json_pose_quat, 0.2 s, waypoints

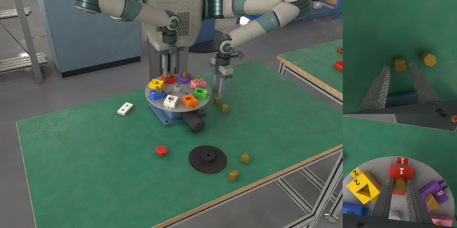R 375 -57 966, 0 0 -100, -33 95 0, 25. L 440 176 881, 0 -1 -100, 97 25 0, 40. Base. Camera 1648 -222 1717, -78 11 -61, 13 99 2
{"right": {"position": [0.375, -0.057, 0.966], "rotation": [0.001, 0.166, -0.986, 0.001], "gripper": 0.025}, "left": {"position": [0.440, 0.176, 0.881], "rotation": [0.002, 0.611, 0.792, -0.002], "gripper": 0.040}, "base": [0.000, 0.000, 0.000]}

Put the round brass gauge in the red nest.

{"right": {"position": [0.375, -0.058, 0.962], "rotation": [0.000, 0.166, -0.986, 0.001], "gripper": 0.000}}
